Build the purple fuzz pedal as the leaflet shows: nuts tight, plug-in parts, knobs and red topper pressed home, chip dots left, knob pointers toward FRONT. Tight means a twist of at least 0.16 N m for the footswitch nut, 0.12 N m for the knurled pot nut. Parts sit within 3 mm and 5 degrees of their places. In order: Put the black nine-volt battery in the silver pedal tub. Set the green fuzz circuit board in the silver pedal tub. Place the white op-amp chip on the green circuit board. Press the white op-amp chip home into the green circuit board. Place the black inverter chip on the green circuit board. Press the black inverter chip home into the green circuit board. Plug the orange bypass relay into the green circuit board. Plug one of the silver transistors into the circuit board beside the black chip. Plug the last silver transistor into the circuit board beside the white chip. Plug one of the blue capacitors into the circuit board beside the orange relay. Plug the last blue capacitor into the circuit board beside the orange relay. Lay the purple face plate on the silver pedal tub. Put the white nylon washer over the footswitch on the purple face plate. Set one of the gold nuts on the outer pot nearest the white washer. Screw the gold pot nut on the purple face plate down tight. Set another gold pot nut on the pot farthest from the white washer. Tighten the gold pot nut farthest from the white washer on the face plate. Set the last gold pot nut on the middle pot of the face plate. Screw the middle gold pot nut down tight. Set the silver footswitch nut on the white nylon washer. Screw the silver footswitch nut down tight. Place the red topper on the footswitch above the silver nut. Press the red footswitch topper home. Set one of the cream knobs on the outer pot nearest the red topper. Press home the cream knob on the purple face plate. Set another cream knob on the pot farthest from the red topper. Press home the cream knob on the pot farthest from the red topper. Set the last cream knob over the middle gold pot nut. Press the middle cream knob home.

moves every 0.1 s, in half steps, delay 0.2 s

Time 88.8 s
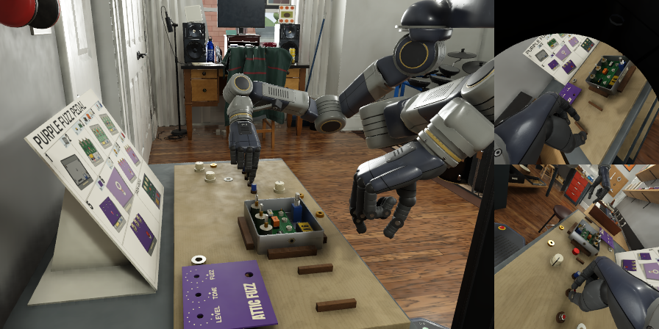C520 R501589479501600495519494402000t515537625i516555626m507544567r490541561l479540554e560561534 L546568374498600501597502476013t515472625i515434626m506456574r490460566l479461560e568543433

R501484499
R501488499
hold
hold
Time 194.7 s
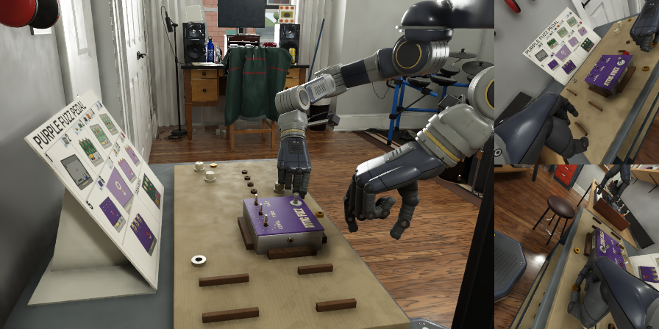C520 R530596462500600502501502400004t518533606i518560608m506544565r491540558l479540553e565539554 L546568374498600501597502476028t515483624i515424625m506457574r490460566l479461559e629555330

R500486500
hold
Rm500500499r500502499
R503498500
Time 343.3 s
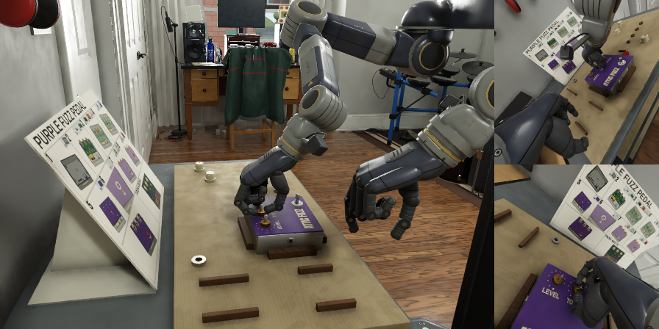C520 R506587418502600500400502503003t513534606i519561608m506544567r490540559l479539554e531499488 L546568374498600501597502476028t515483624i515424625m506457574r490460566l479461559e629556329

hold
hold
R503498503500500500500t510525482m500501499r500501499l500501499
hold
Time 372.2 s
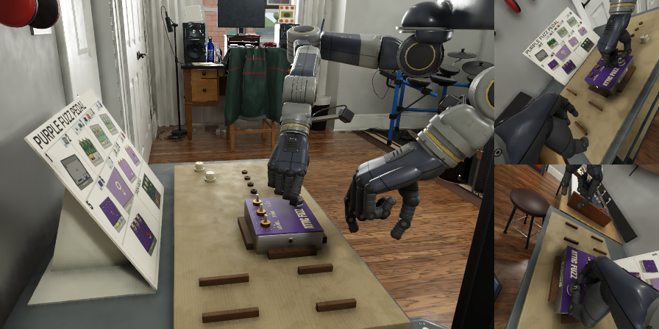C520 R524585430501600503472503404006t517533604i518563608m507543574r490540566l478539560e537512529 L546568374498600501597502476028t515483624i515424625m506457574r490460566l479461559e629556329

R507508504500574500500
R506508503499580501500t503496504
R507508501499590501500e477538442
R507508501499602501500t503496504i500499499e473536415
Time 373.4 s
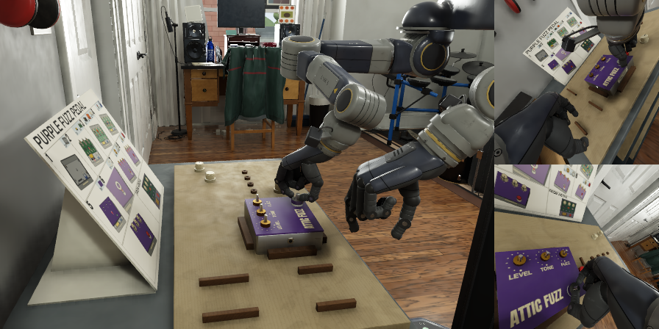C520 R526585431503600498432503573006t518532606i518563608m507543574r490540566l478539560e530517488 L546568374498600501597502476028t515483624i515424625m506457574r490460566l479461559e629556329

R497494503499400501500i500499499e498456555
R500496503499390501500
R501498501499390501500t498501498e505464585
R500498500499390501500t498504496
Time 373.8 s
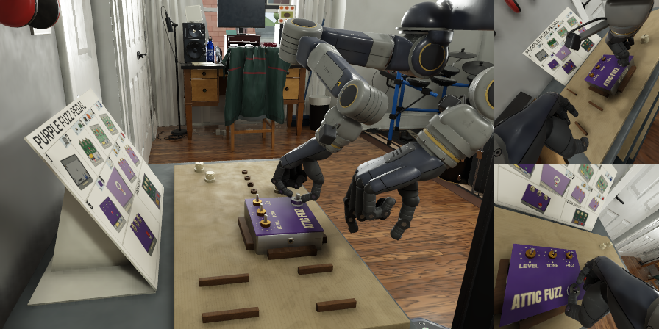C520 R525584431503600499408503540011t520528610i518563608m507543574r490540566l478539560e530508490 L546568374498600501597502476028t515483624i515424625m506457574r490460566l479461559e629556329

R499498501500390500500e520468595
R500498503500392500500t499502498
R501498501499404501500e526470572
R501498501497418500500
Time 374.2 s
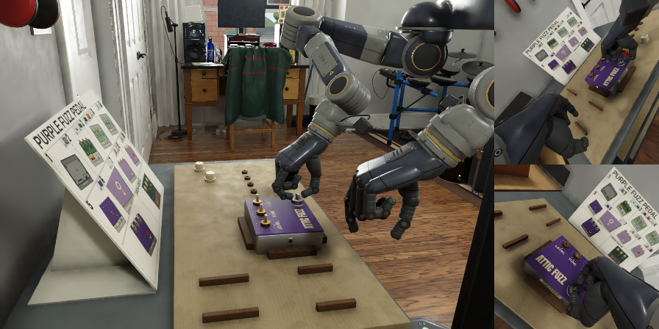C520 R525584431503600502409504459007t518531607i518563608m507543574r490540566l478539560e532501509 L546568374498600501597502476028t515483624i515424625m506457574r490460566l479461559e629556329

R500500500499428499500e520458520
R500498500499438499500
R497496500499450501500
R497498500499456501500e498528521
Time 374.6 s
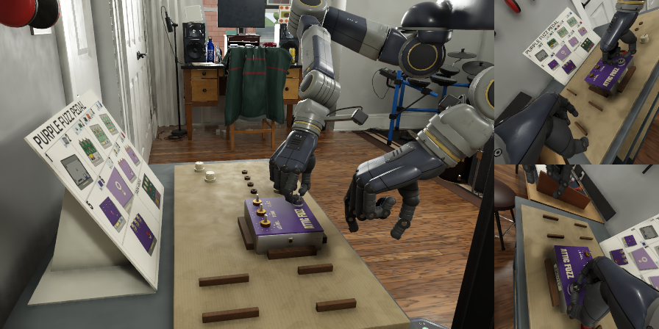C520 R525584431502600503448504414007t518531606i518563608m507543574r490540566l478539560e537493520 L546568374498600501597502476028t515483624i515424625m506457574r490460566l479461559e629556329

R500500500499456501500e494574542
R503500500500452500500e494600542
R503500500500442500500e497624534
R503498500500430500500e498632513
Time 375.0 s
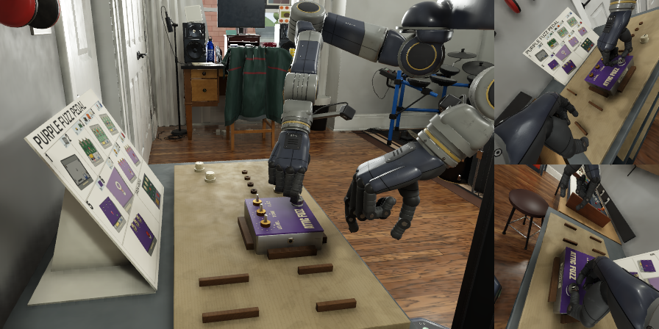C520 R524584430500600503480503402007t518531606i518563608m507543574r490540566l478539560e537497524 L546568374498600501597502476028t515483624i515424625m506457574r490460566l479461559e629556329

R503500500500420500500e496618482
R503504500500408500500
R504506501500406503500
R506504500499440501500
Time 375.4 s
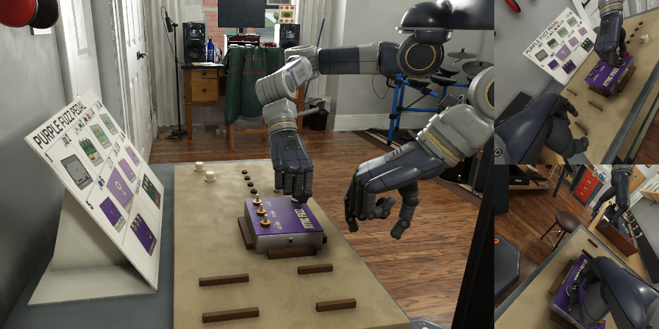C520 R525584430500600502534502406007t518531606i518563608m507543574r490540566l478539560e537524527 L546568374498600501597502476028t515483624i515424625m506457574r490460566l479461559e629556329

R503500500500480500500
hold
hold
hold
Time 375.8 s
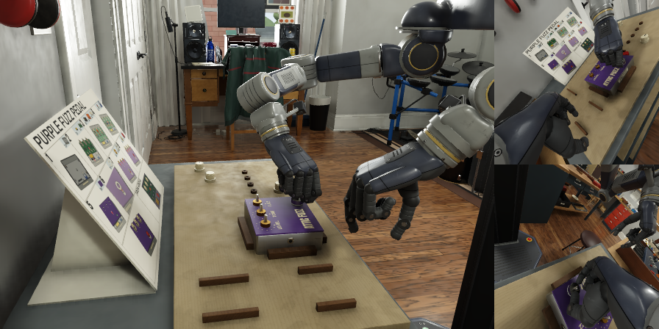C520 R525584430499600502565502424007t518531606i518562608m507543574r490540566l478539560e534529518 L546568374498600501597502476028t515483624i515424625m506457574r490460566l479461559e629556329

R501502501501508501500
R500508503501546501500e511494534
R499512504500584500500e522486562
R499510507499590501500i500501501e519464557
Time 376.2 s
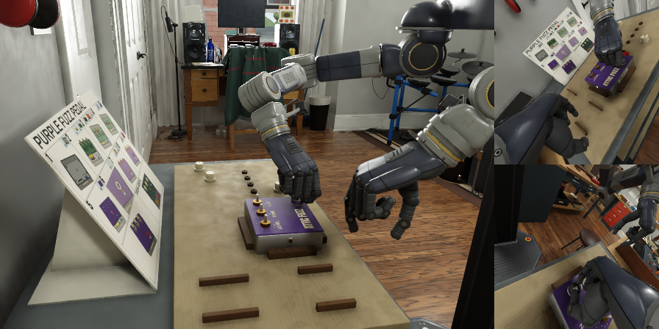C520 R525584430498600502559503420007t518531606i518562607m507543574r490540566l478539560e534529518 L546568374498600501597502476028t515483624i515424625m506457574r490460566l479461559e629556329

R499510507500582500500e511448537
R499510507500574500500i500501502e505442520
R499508507501568501500t501500502i499501503e500436503
R500508506500564500500e496438487
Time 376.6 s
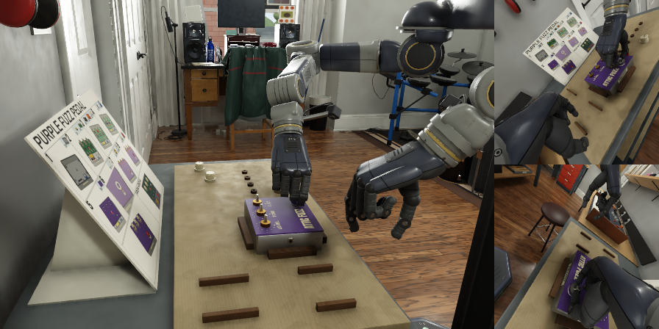C520 R525585430500600503500503400006t517532605i518562606m507543574r490540566l478539560e537521529 L546568374498600501597502476028t515483624i515424625m506457574r490460566l479461559e629556329

R501510507500562500500e495466483
R501510507501564499500t501499502i499502503
R503510506501572499500
R503510506500578500500i499502503
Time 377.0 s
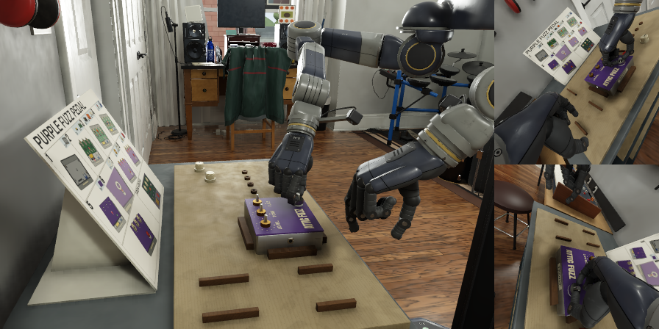C520 R525585430501600502454502411006t517532606i518562607m507543574r490540566l478539560e537509528 L546568374498600501597502476028t515483624i515424625m506457574r490460566l479461559e629556329

R503510506500588500500e478540446
R503510506501600499500i499502503e473534418
R504510504503608500500e473538401
R504510504503610500500e481546392
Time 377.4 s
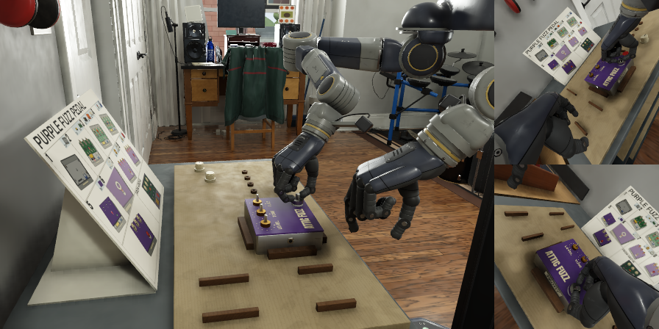C520 R525585431503600500411502455006t517532606i518562607m507543574r490540566l478539560e534515521 L546568374498600501597502476028t515483624i515424625m506457574r490460566l479461559e629556329

R506512503501610499500i499503503e491544394
R507512504501610499500e496504395
R507510504503610500500i499504503e498460401
R507508501503610500500t501498502e504450412
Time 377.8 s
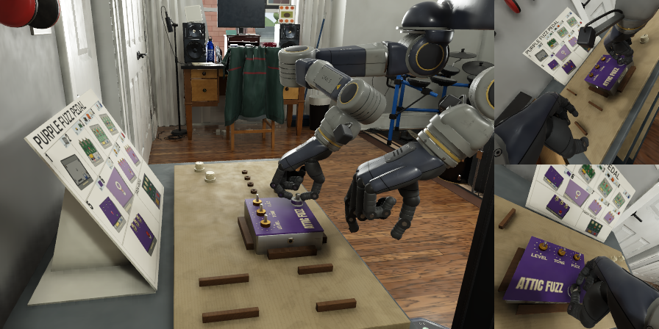C520 R525585431502600498406503535006t517532606i518562607m507543574r490540566l478539560e530523500 L546568374498600501597502476028t515483624i515424625m506457574r490460566l479461559e629556329

R504502501501554499500i499504504e505460456
R501494501499464499500
R501494504499408499500e497458551
R501496504500392500500t500500499i500500499
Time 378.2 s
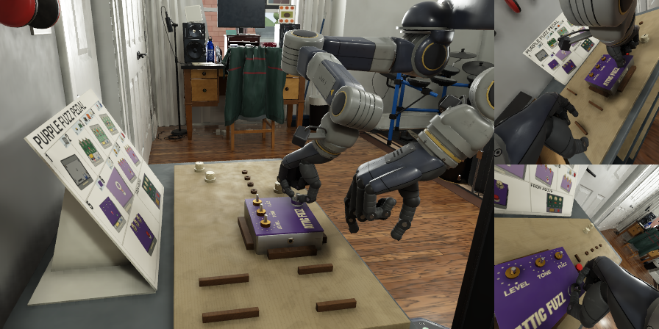C520 R525584431501600498435502576008t518531608i517563609m507543574r490540566l478539560e530514483 L546568374498600501597502476028t515483624i515424625m506457574r490460566l479461559e629556329

R500496503501392501500t499501498i500498497e503460578
R500498500500392500500e509462592
R500498500500390500500i500498498
R500498500500390500500e523472601
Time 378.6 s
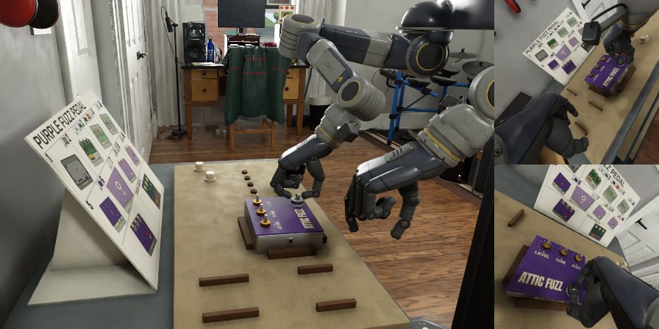C520 R525584431503600500400502506008t518531607i517564609m507543574r490540566l478539560e530505497 L546568374498600501597502476028t515483624i515424625m506457574r490460566l479461559e629556329

R499498501497402500500i500499500e527468580
R501498501499416499500
R500500500499424499500e521460530
R499500499499436499500
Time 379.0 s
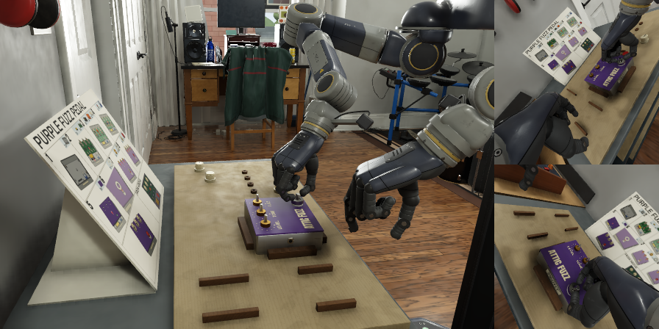C520 R525584431502600502425503434007t517531606i518563608m507543574r490540566l478539560e534498517 L546568374498600501597502476028t515483624i515424625m506457574r490460566l479461559e629556329

R497496500499448501500
R497496500499454501500
R497498500499454501500e497550531
R501500499500454500500e492594544
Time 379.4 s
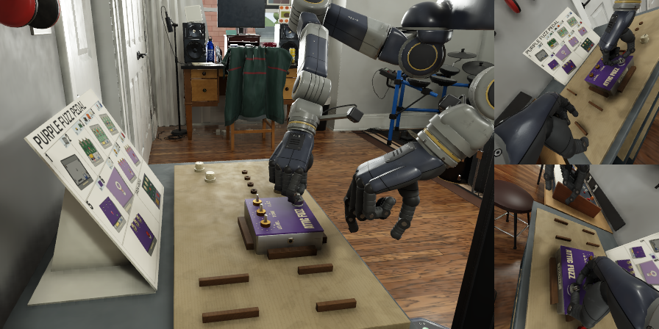C520 R525584431501600503462503407007t517531606i518563608m507543574r490540566l478539560e538491520 L546568374498600501597502476028t515483624i515424625m506457574r490460566l479461559e629556329

R503500500500444500500e495626541
R503500500500432500500e498636521
R503500500500424500500e496618490
R503504500500410500500
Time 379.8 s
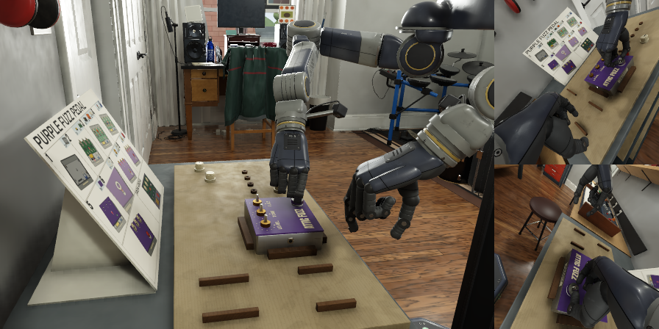C520 R524584430500600503501503400007t517531606i518563608m507543574r490540566l478539560e537508528 L546568374498600501597502476028t515483624i515424625m506457574r490460566l479461559e629556329

R504506501500406500500
R503510500500474500500e493510479
R501514501501556501500e514484540
R500510508500586503500e519468554
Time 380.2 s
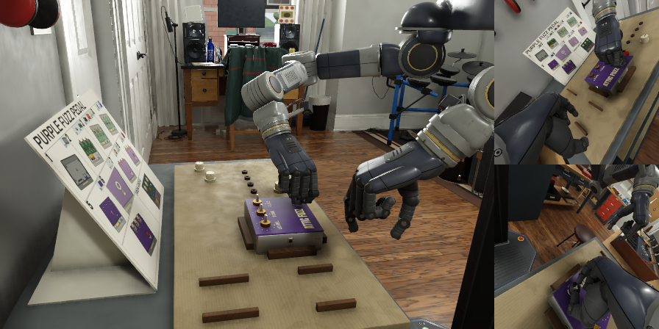C520 R525584430499600502557502418007t517531606i518562608m507543574r490540566l478539560e535527521 L546568374498600501597502476028t515483624i515424625m506457574r490460566l479461559e629556329

R500510508501582501500
R497510506501576501500t501500501i500502502
R497510506501570501500i499502503e500434503
R499508507500564500500t501499502i499503503e497430491
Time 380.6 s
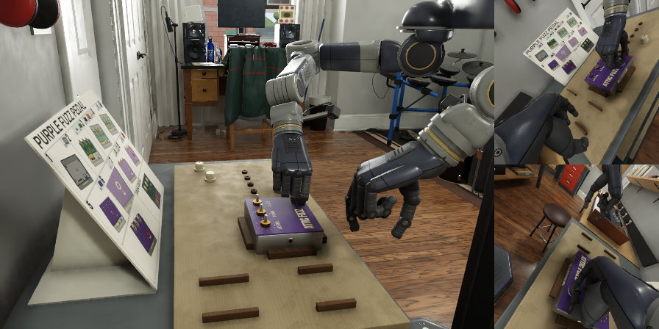C520 R525585430500600503502503400006t517532605i518561606m507543574r490540566l478539560e537521528 L547568374498600501597502476028t515483624i515424625m506457574r490460566l479461559e629556329

R501510507500560500500i499503504e496458487
R501510507500562500500i499504504
R503510506500570500500
R503510506501576501500t500498502i498505504
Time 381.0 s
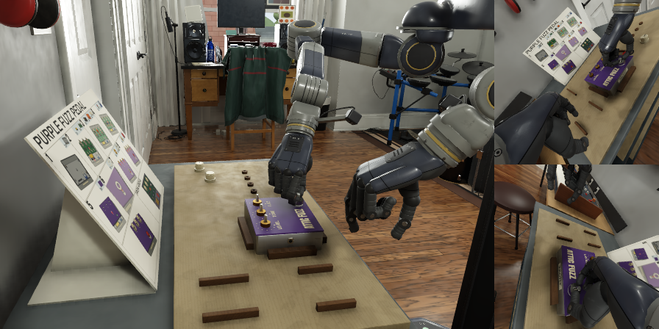C520 R525585430501600502456503410005t518532606i518561606m507543574r490540566l478539560e537508528 L546568374498600501597502476028t515483624i515424625m506457574r490460566l479461559e629556329

R503510506501584501500e477538450
R503510506500598500500e474534425
R503510506500608500500i498506505e474538405
R504510504500610500500t500497503e480542397
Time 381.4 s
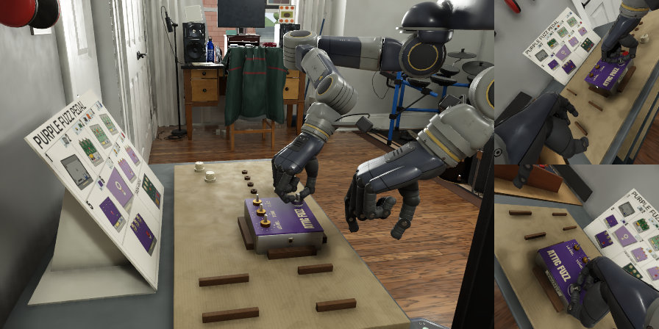C520 R525585431502600501413502451005t518532606i518561606m507543574r490540566l478539560e534515521 L546568374498600501597502476028t515483624i515424625m506457574r490460566l479461559e629556329

R504510504500610500500i498507505e490542392
R506510503501610499500e494510397
R506510503503610500500e498470398
R504508501503610500500i498508505e504464410
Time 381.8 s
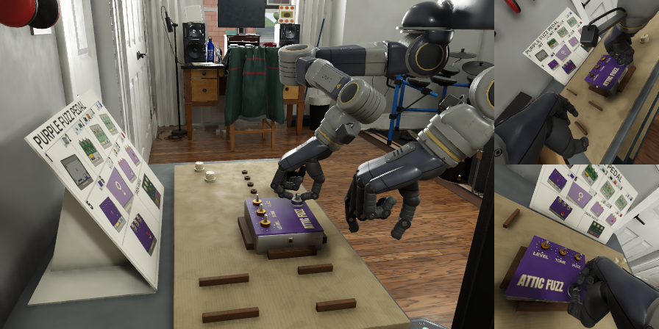C520 R525585431502600498405503531005t517532606i518561607m507543574r490540566l478539560e530522501 L546568374498600501597502476028t515483624i515424625m506457574r490460566l479461559e629556329

R504502501500568500500e505484451
R500496503500482500500t501496502
R499496507500418500500t500498500e495462547
R499496504499394501500t500501498i499500500
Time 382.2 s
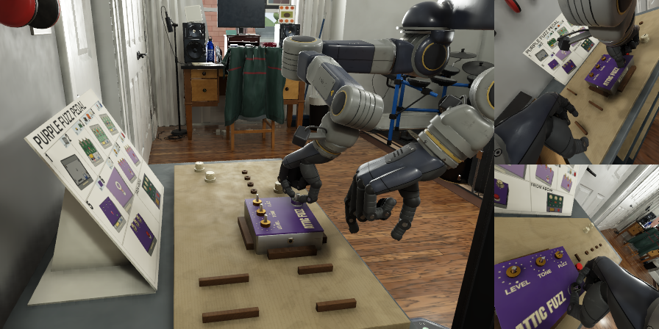C520 R526584430502600498437503577009t517530608i517564609m507543574r490540566l478539560e530517484 L546568374498600501597502476028t515483624i515424625m506457574r490460566l479461559e629556329

R500496503499390501500t500503498i501495497e502456579
R500498500500390500500i501494496
R500498500500390500500e514466603
R499498501499390499500e524468602
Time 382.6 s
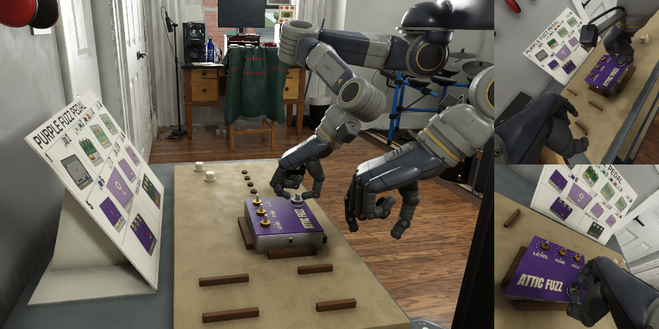C520 R525584431503600500401503510009t518531607i517565610m507543574r490540566l478539560e530509497 L546568374498600501597502475028t515483624i515424625m506457574r490460566l479461559e629556329

R500498503497398500500e529468587
R501498501497412500500
R503498500499420499500
R500500500500430500500e515460516
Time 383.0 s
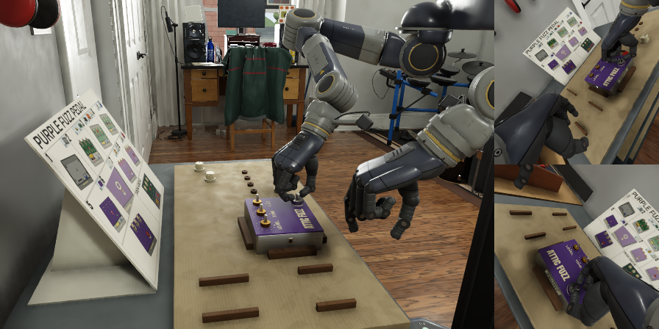C520 R525584431502600502423503436007t518532607i518563608m507543574r490540566l478539560e534502517 L546568374498600501597502476028t515483624i515424625m506457574r490460566l479461559e629556329

R499498499499442501500
R499496499499450501500
R497498500499450501500e498554527
R500500500499448499500e497604542
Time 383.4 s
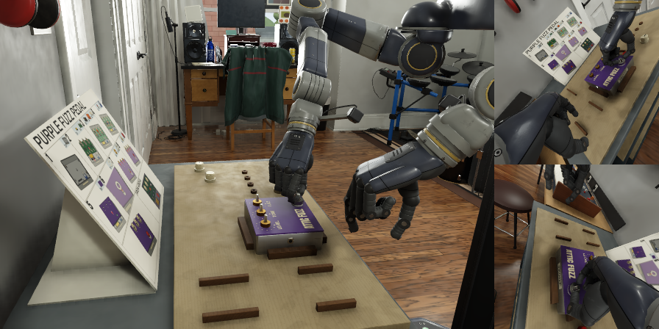C520 R525584431501600503463503407007t518532607i518563608m507543574r490540566l478539560e537494522 L546568374498600501597502476028t515483624i515424625m506457574r490460566l479461559e629556329

R503500500500438500500e498630533
R503498500500428500500e499632504
R503500500500420500500
R503506500500406500500
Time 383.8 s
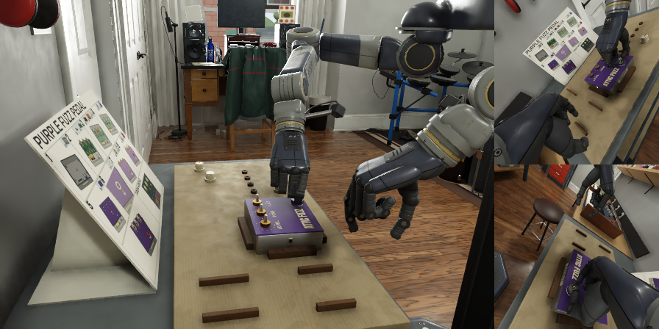C520 R524584430500600503505503400007t518532607i518563608m507543574r490540566l478539560e537512528 L546568374498600501597502476028t515483624i515424625m506457574r490460566l479461559e629556329

R503506500500408500500
R504502499499444501500
R504500501
hold
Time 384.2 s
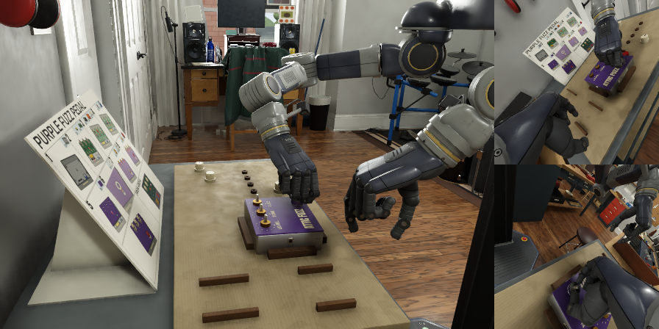C520 R525584430499600502563502422007t518532607i518563608m507543574r490540566l478539560e534528519 L546568374498600501597502476028t515483624i515424625m506457574r490460566l479461559e629556329

hold
hold
R499508501501546501500e511494534
R497512503501590501500e522486562
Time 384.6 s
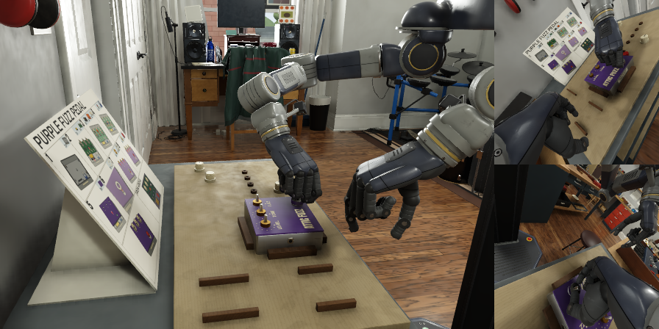C520 R525584430498600501565502424007t518532607i518563608m507543574r490540566l478539560e534528518 L546568374498600501597502476028t515483624i515424625m506457574r490460566l479461559e629556329

R501510507500594500500t500499500e519462557
R501508507499582499500e511442537
R501508504499574499500
R503508506500568500500t501498502e503460509
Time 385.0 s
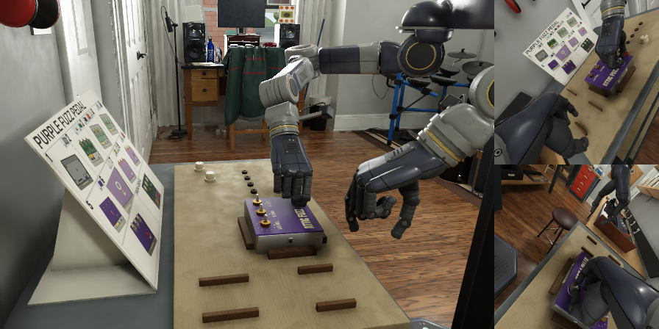C520 R524585430499600503514503401006t517532605i518564608m507543574r490540566l478539560e537523527 L546568374498600501597502476028t515483624i515424625m506457574r490460566l479461559e629556329

R504506504500566500500e501488504 Le497500500
R504506504500566500500t501498503i500499500
R504506504500570500500
R504506504500576500500t501498504
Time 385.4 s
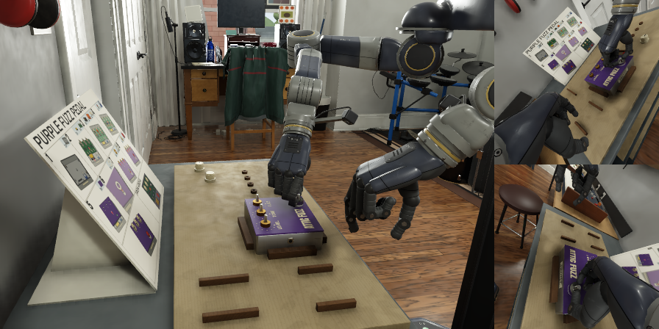C520 R524585430501600503463503407006t517532604i518563608m507543574r490540566l478539560e538514530 L546568374498600501597502476028t515483624i515424625m506457574r490460566l479461559e629556329

R504506504500582500500i500498500
R506508503500594500500t502497504e477544439
R506508503500604500500t502497504i500498500e474542411
R504508501499608501500e479542395
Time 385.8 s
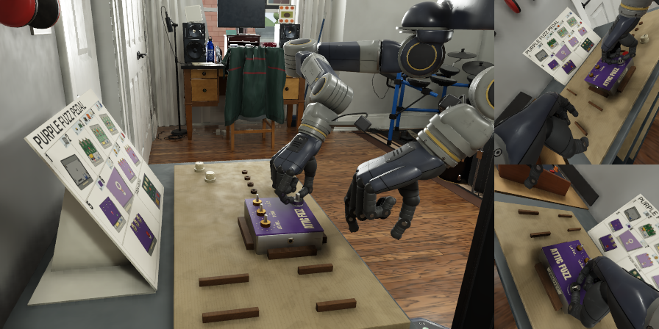C520 R524585431502600502418503443006t517532605i518563608m507543574r490540566l478539560e535520525 L546568374498600501597502476028t515483624i515424625m506457574r490460566l479461559e629556329

R506508500501610501500t502497504e484540392
R507510501503612500500t503497504e489514391
R506510500503610500500e491476397
R504508499501610501500i500500499e497452402
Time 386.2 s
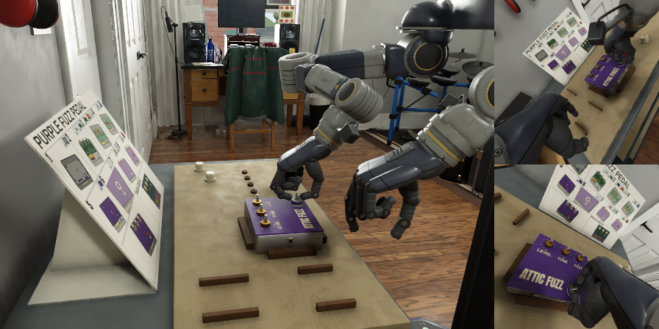C520 R525585431503600499402503521006t516532606i518562608m507543574r490540566l478539560e531528505 L546568374498600501597502476028t515483624i515424625m506457574r490460566l479461559e629556329

R504504499501600501500e502440417
R501498499500528500500e503418460
R500492500500444500500t503496504e500422514
R501494504500402500500i500500501e498446552
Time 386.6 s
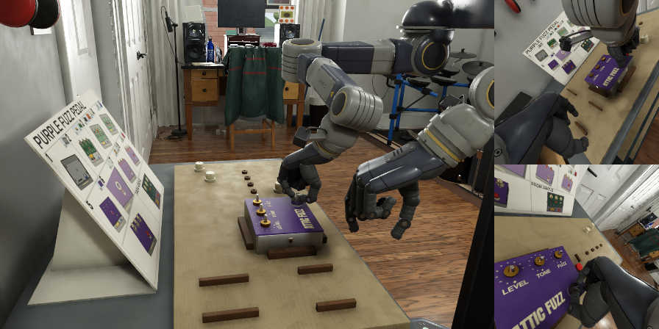C520 R525585431501600498440503580006t518532607i518563607m507543574r490540566l478539560e530518485 L546568374498600501597502476028t515483624i515424625m506457574r490460566l479461559e629556330

R501496504500392500500t501498501
R500498503500390500500t500499500
R499500501500390500500t498502498
R500498500500390500500t498502497e519476599
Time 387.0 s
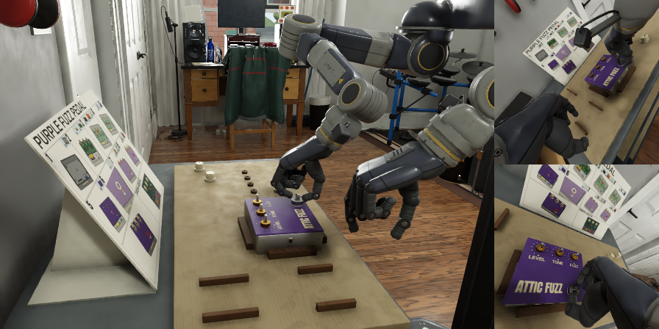C520 R525584431503600499402503520010t520529610i518563608m507543574r490540566l478539560e530506494 L546568374498600501597502476028t515483624i515424625m506457574r490460566l479461559e629556330

R501498501499392501500t498502498e526470595
R500498500499404501500
R501500501499418499500e523464547
R500500500499426499500
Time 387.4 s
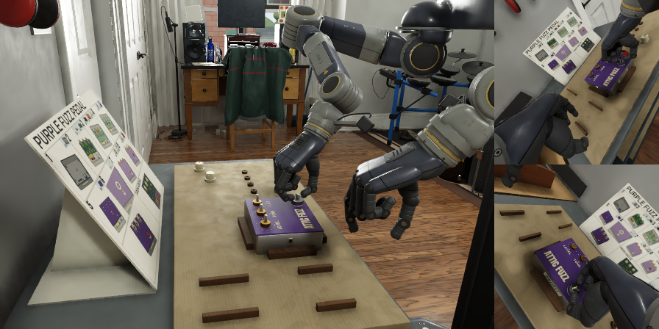C520 R525584431502600502418503442007t518531607i518563608m507543574r490540566l478539560e533500514 L546568374498600501597502476028t515483624i515424625m506457574r490460566l479461559e629556330

R499496499499438499500
R497496500499450501500
R497498500499454501500
R499500501500454500500e495566538
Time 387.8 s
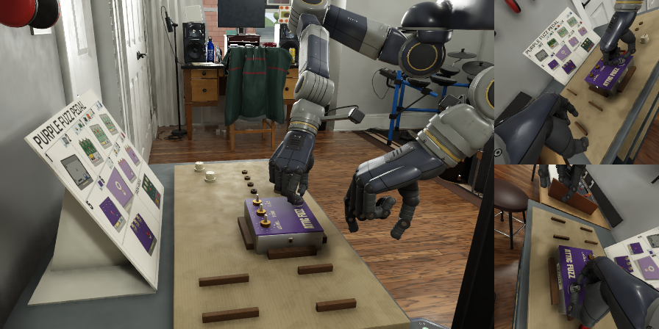C520 R525584431501600503458504409007t518531607i518563608m507543574r490540566l478539560e538492520 L546568374498600501597502476028t515483624i515424625m506457574r490460566l479461559e629556329

R503500500500450500500e494608545
R503500500500440500500e497632537
R503498500500428500500e498634510
R503502500500418500500
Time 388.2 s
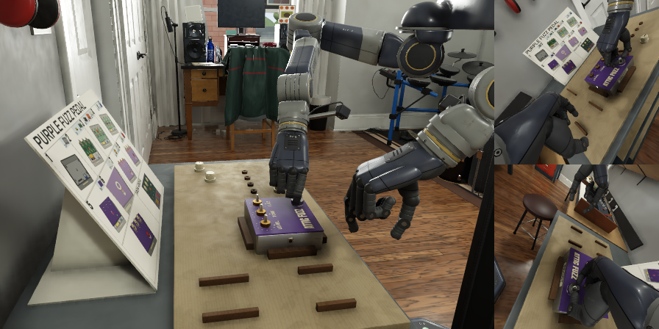C520 R525584430500600503493503400007t518531607i518563608m507543574r490540566l478539560e537504526 L546568374498600501597502476028t515483624i515424625m506457574r490460566l479461559e629556330

R503506500500406500500
R503506500499428501500
R503510500500508500500e503504506
R501512504501574501500i500501500e518482550
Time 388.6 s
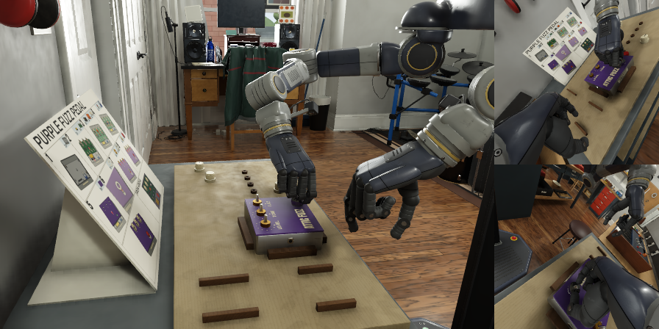C520 R525584430499600502552502415007t518531607i518562608m507543574r490540566l478539560e535526523 L546568374498600501597502476028t515483624i515424625m506457574r490460566l479461559e629556330

R501512507501588501500e518468550
R500510506501580501500e510452530
R500510506501572501500t501499501i499503502e503440514
R500510506500566500500i498503503e499430499
